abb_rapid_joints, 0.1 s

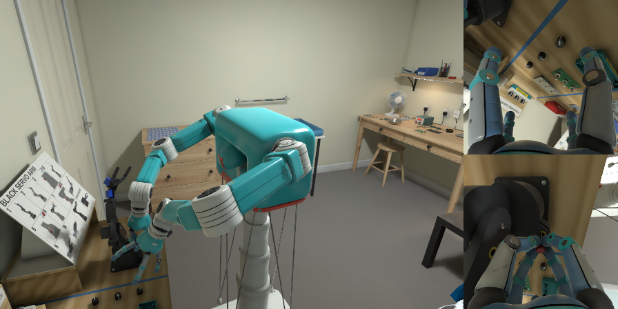R joints 70 12 -73 68 61 -81 -59, 498 -9 901, 15 -3 -99, -61 78 -12, 8, tips 0 -9 122, 9 0 123, 0 12 122, -12 0 122. L joints 79 43 -99 106 -141 59 -86, 517 144 934, 57 -6 -82, -82 10 -57, 126, tips 0 73 123, 73 0 123, 0 -73 123, -73 0 123. Torso joints 539. Base. Camera 504 897 1595, -37 -85 -38, -92 39 0
T_ROB_R: MoveAbsJ [69.9,12.2,-72.8,67.6,61.4,-81.1,-59.4], vmax, fine, tool0;
T_ROB_R: g_MoveTo 8.0;
T_ROB_R: Set_thumb [0.0,-9.4,121.8];
T_ROB_R: Set_index [9.0,0.0,122.6];
T_ROB_R: Set_middle [0.0,12.0,122.3];
T_ROB_R: Set_ring [-12.5,0.0,122.4];
T_ROB_L: MoveAbsJ [79.2,43.4,-99.1,106.0,-140.8,59.2,-85.6], vmax, fine, tool0;
T_ROB_L: g_MoveTo 126.1;
T_ROB_L: Set_thumb [0.0,72.8,123.1];
T_ROB_L: Set_index [72.8,0.0,123.4];
T_ROB_L: Set_middle [0.0,-72.8,123.1];
T_ROB_L: Set_ring [-72.8,0.0,123.1];
Set_torso [538.9];
Set_base [0.0,0.0,0.0];

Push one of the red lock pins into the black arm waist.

T_ROB_R: MoveAbsJ [69.8,12.1,-72.7,66.8,61.9,-80.9,-60.2], vmax, fine, tool0;
T_ROB_R: g_MoveTo 0.0;
T_ROB_R: Set_thumb [-1.0,-1.4,117.9];
T_ROB_R: Set_index [-4.0,5.0,115.6];
T_ROB_R: Set_middle [-5.0,-8.0,110.3];
T_ROB_R: Set_ring [7.6,5.0,111.2];
T_ROB_L: MoveAbsJ [79.2,43.4,-99.1,105.9,-140.7,59.1,-85.7], vmax, fine, tool0;
T_ROB_L: Set_thumb [0.0,72.7,123.1];
T_ROB_L: Set_index [72.7,0.0,123.5];
